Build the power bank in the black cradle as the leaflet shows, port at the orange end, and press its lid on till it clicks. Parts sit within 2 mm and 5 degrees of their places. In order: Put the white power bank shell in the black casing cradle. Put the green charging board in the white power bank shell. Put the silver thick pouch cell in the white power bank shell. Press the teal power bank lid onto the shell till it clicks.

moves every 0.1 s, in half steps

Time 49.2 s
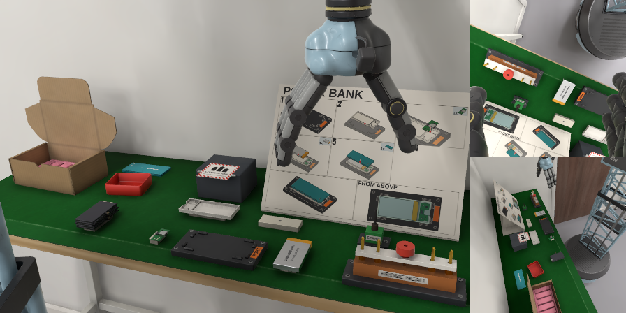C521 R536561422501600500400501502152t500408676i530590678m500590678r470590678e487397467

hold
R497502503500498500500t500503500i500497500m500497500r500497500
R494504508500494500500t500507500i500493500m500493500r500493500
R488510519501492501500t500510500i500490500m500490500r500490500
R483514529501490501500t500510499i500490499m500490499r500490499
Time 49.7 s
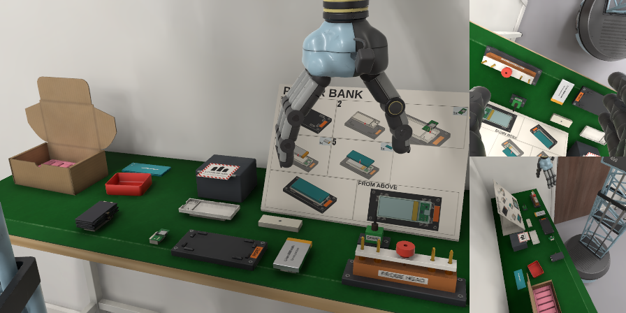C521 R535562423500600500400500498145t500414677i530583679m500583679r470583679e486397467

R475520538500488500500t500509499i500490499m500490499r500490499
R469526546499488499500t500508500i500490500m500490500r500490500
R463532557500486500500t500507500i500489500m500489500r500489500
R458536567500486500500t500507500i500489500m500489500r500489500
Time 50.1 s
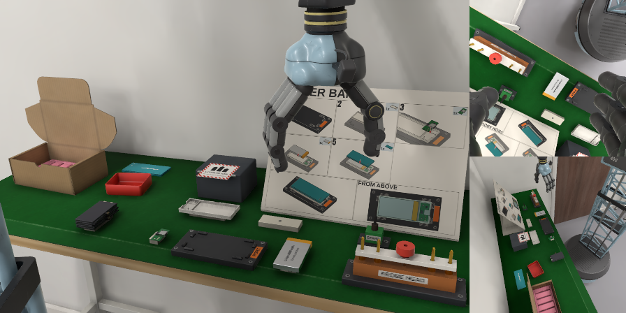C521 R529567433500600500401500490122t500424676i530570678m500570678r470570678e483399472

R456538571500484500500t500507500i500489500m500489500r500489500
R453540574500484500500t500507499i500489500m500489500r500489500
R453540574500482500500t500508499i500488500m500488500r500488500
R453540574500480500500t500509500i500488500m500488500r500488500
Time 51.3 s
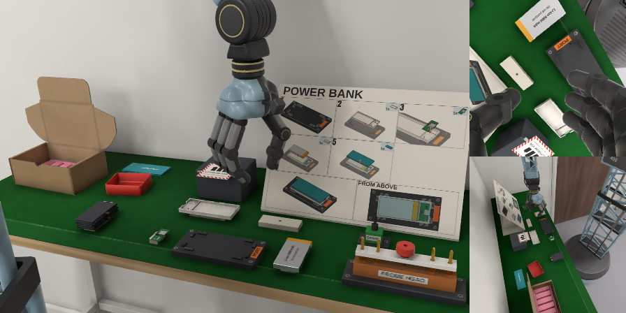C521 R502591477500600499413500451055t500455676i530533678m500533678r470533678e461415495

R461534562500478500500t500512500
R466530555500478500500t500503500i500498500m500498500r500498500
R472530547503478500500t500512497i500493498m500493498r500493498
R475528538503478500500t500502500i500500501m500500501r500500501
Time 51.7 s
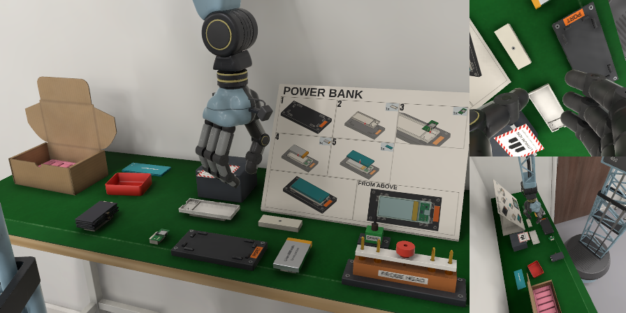C521 R494598488500600499421500438041t500464676i530529678m500529678r470529678e454421500

R483526529501478499500t500503500i500499500m500499500r500499500
R486524523500478500500t500500501i500503501m500503501r500503501
R488522519500480500500i500502500m500502500r500502500
R492522515500480500500
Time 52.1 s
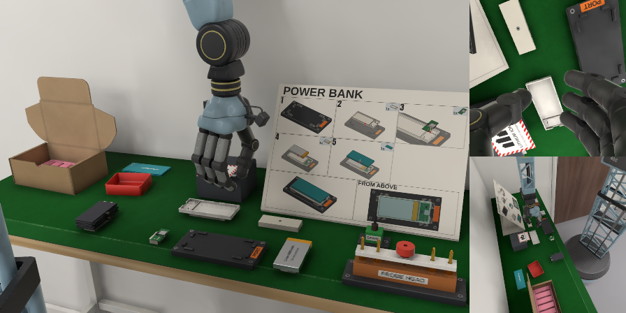C521 R491603493500600500432500427039t500467676i530529678m500529678r470529678e451425502

R492520509500480500500
R497518508501480499500
R497516508501482499500
R498516504500482500500
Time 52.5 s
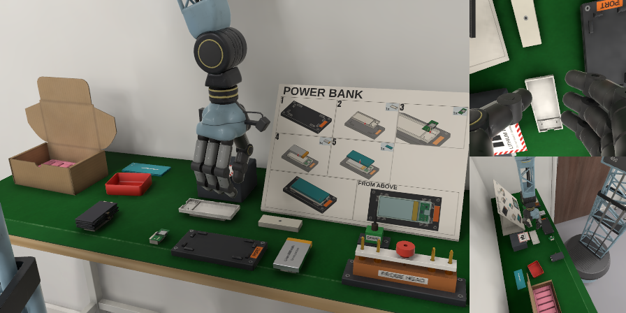C521 R490607495500600500442500418039t500467676i530530678m500530678r470530678e451429503

R497516503500482500500
R497514503500484500500
R499512501501486501500
R499512501501486501500
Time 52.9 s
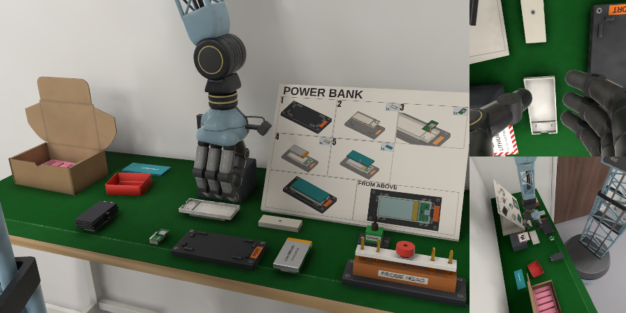C521 R490610496500600500452500412039t500467676i530530678m500530678r470530678e451432503

R500512500500488500500
R499510501500488500500
R499510501500490500500
R500510500500490500500
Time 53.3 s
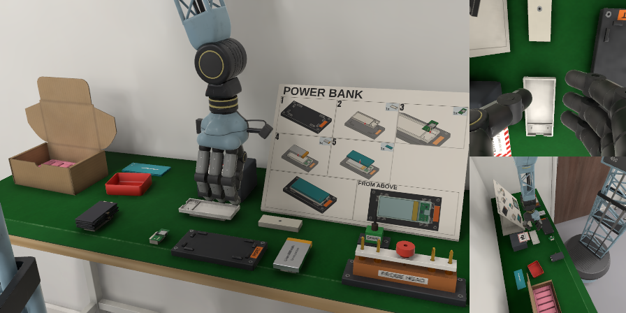C521 R489612496500600500460500408039t500467676i530530678m500530678r470530678e451434503

R500508500
R500506500
R500506500
R500506500
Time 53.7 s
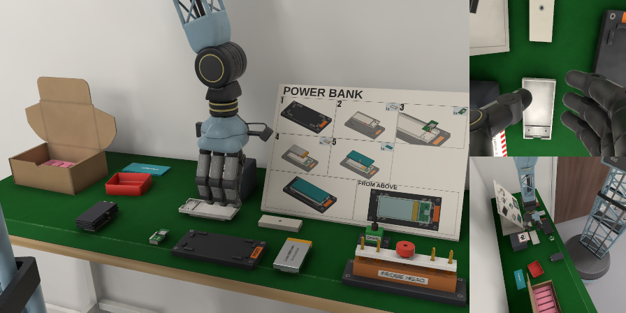C521 R489614496500600500462500407039t500467676i530530678m500530678r470530678e451436503

R500506500
R500506500
hold
hold
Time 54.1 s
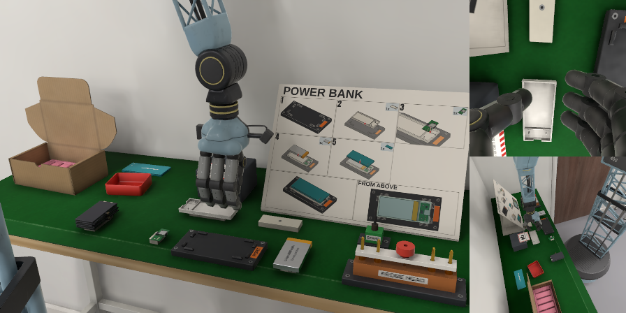C521 R490615496500600500462500407039t500467676i530530678m500530678r470530678e451437503

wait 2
R499502501
R498504504
R498506507
R497508508
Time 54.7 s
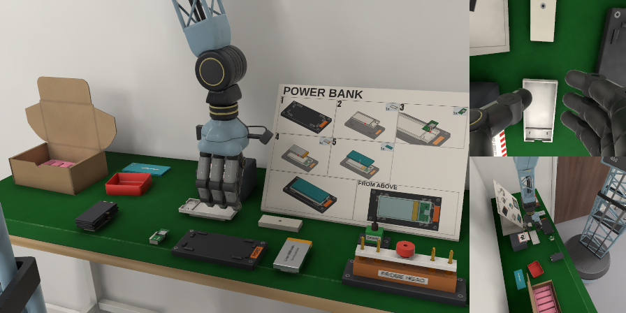C521 R489616497500600500462500407039t500467676i530530678m500530678r470530678e451437504

R497508508e506502497
R498508507e506502497
R500506506e500504500
R498508504
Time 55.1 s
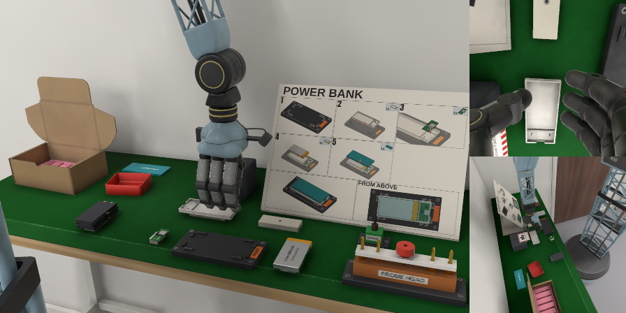C521 R489618498500600500462500407039t500467676i530530678m500530678r470530678e451439504

R498510507
R500510506
R500510503501502499500
R500510500
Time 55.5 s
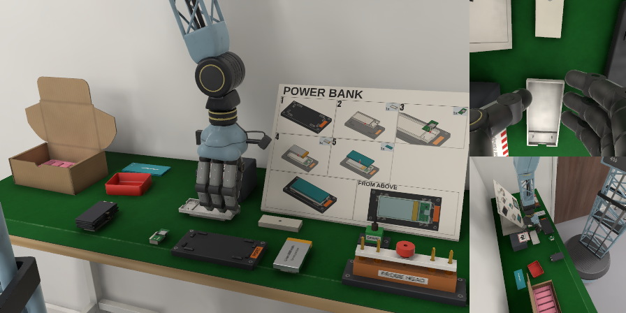C521 R489620499500600500462500408039t500467676i530530678m500530678r470530678e451441504

R499512499500500500500
R500510500
R500510500
R500508500
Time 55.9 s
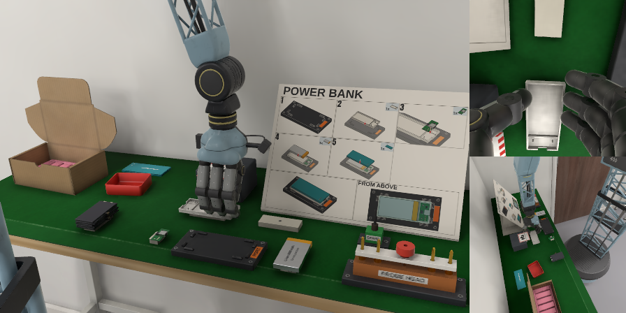C521 R488622499500600500462500408039t500467676i530530678m500530678r470530678e451443504

R500508500
R501506501
R500506500
R500500500
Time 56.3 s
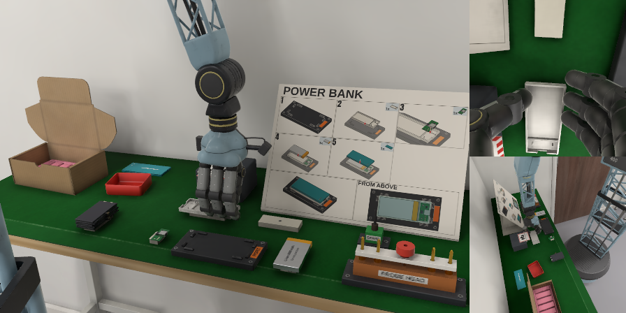C521 R489623499500600500462500407039t500468676i530530678m500530678r470530678e451444504

hold
hold
R499500499
hold
hold
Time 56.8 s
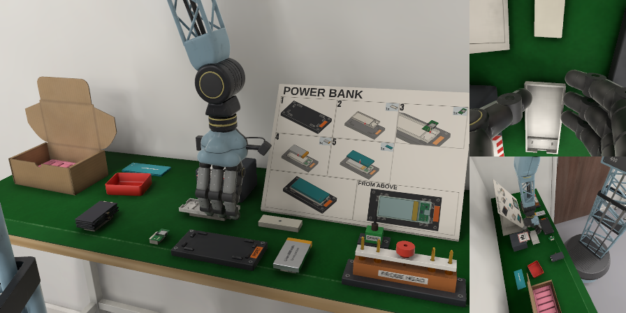C521 R489623499500600500462500408039t500468676i530530678m500531678r470530678e451444504

Rt500502500i500497500m500497500r500497500
Rt500505500i500495500m500495500r500495500
Ri500495500m500495500r500495500
Rt500505500i500495500m500495500r500495500
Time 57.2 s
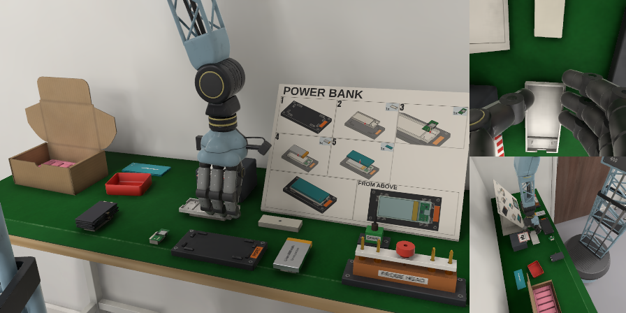C521 R489622499500600500462500408032t500471676i530526678m500527678r470526678e451443504

Rt500505500i500496500m500495500r500495500
Rt500502500i500499500m500499500r500499500
Rt500505498i500499499m500498499r500498499
Rt500508497i500498499m500497498r500497498
hold
Rm500496499
Rt500507498
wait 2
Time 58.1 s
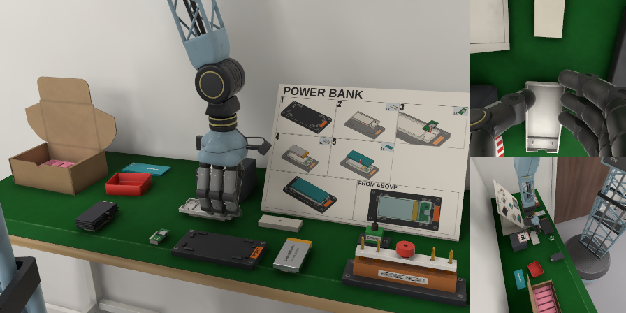C521 R489622499500600500462500408031t500472676i530522677m500527678r470526678e451443504

R500498500
R499492499
R499480496
R499472490
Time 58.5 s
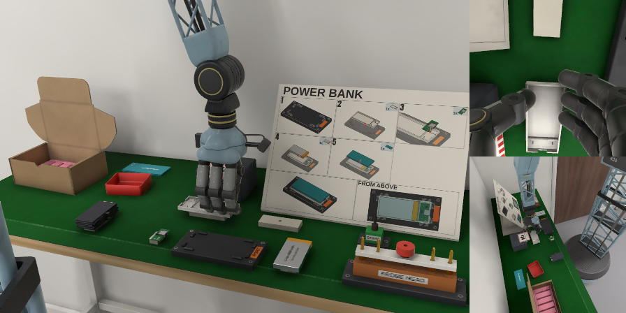C521 R488620498500600500462500407031t500472676i530522677m500527678r470527678e451442504

R499472487
R497480484
R498486489
R496492490
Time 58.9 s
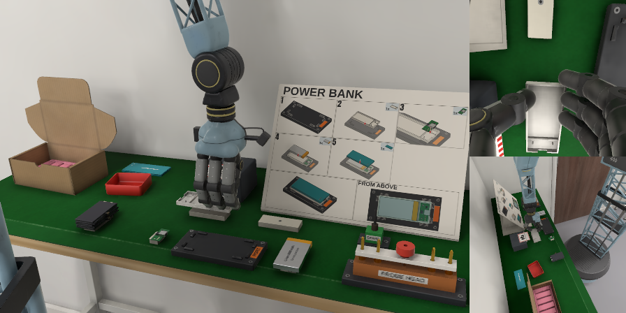C521 R488616496500600500462500408031t500472676i530522677m500527678r470527678e452437503

hold
R499498499
hold
hold
R497494494
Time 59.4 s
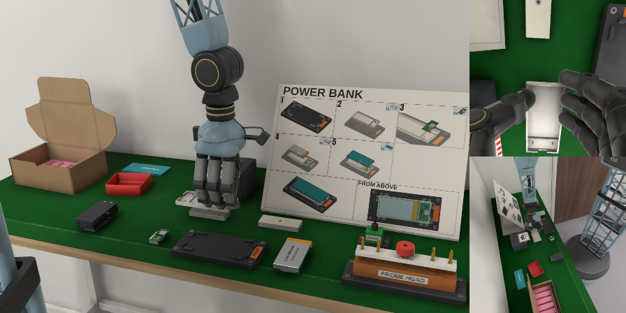C521 R488616495500600500462500408031t500472676i530522677m500527678r470527678e452436503

R491490484
R481488466500502500500
R471492453500506500500
R474496456500520500500
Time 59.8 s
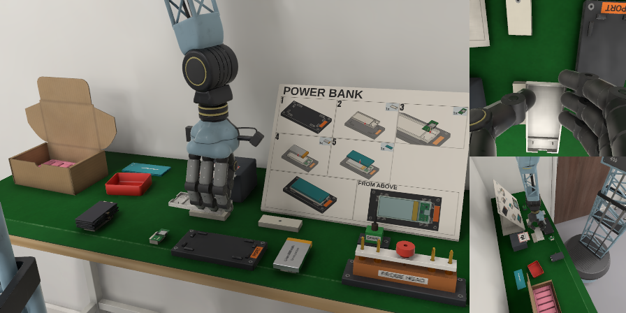C521 R484614488500600500459500409031t500472676i530522677m500527678r470527678e452434503

R482500468500536500500
R487500477500552500500
R487500477499564501500
R486498478499572501500e545488476
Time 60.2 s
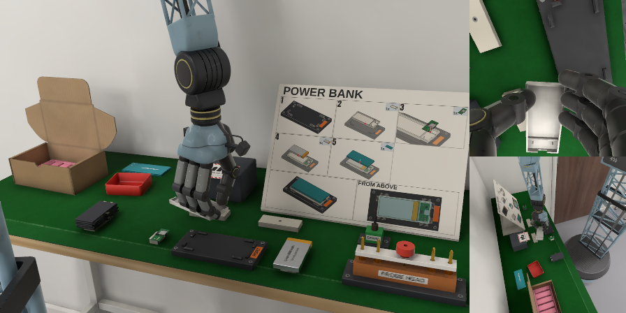C521 R481614483500600500428500431031t500472676i530522677m500527678r470527678e455433501

R488498478500580500500e547488474
R488500478500586500500e548488473
R488500481500592500500e551490470
R488502478499596501500
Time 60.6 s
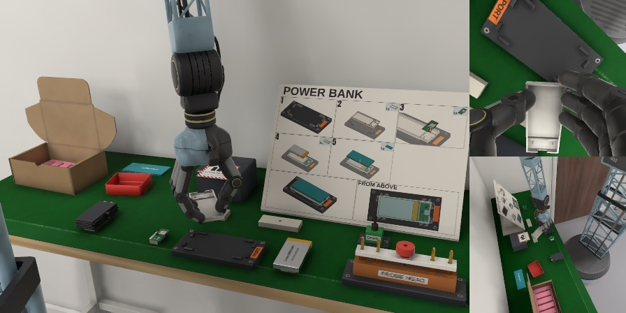C521 R479614479500600500401500486031t500472676i530522677m500527678r470527678e463431497

R488500481499598501500
R490502482501600501500
R491502484501600501500
R491504481500600500500
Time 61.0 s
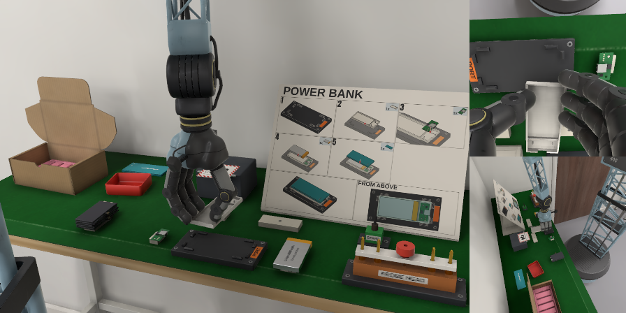C521 R477614475500600500416500554031t500472676i530522677m500527678r470527678e472430491

R489502485499600501500
R491504487499598501500
R492504488500594500500
R494506487500586500500
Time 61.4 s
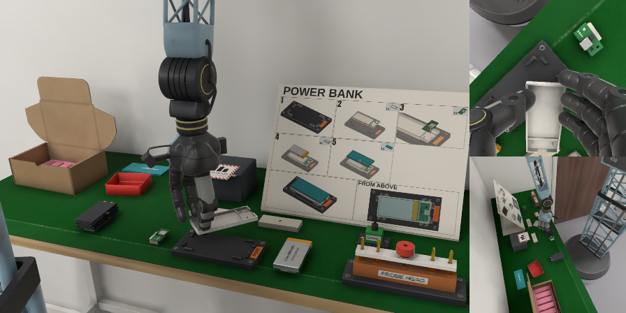C521 R475615472500600500469500595031t500472676i530522677m500527678r470527678e478431487

R493506490500582500500
R495506491500574500500
R495506491501566501500
R496506493501556501500
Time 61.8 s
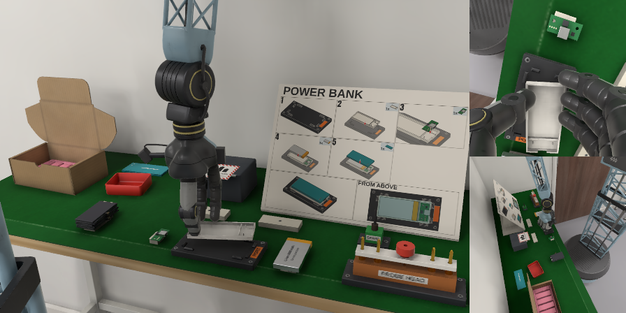C521 R474617471500600500519500598031t500472676i530522677m500527678r470527678e484432482

R499508496500546500500
R499512499500526500500
R499516499500510500500
R499512499
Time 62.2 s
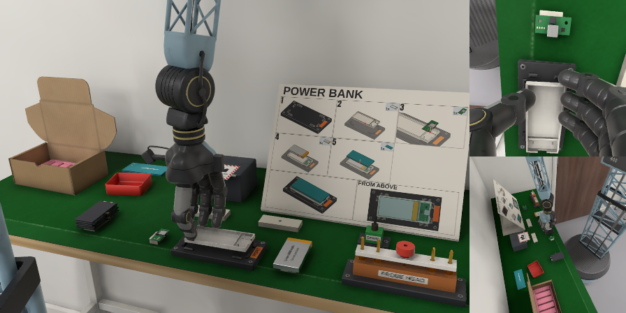C521 R473619470500600500536500593031t500472676i530522677m500527678r470527678e487435480

hold
hold
hold
R500500500500502500500
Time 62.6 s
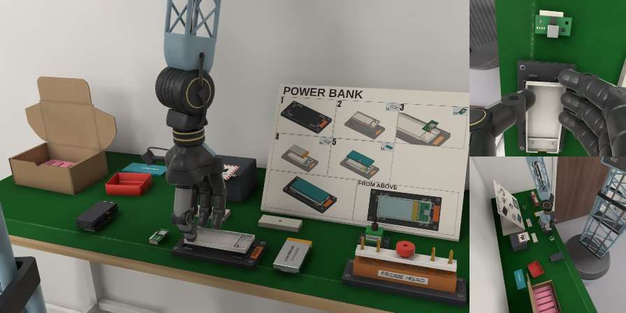C521 R473620470500600500535500594031t500472676i530522677m500527678r470527678e487435480

R500502500500504500500
R497504500
R497506500
R499508501
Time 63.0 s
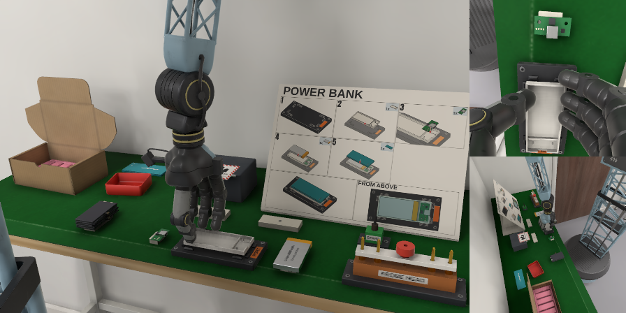C521 R473621470500600500537500593031t500472676i530522677m500527678r470527678e487436480

R500508500
R500508500
R500506500
R500506500
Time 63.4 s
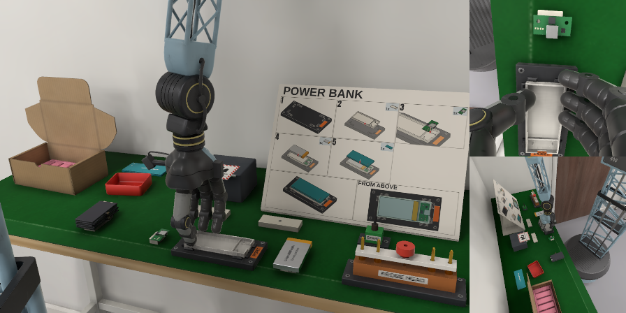C521 R473622470500600500537500593031t500472676i530522677m500527678r470527678e487438480

R500506500
R500508500
R500500500
hold
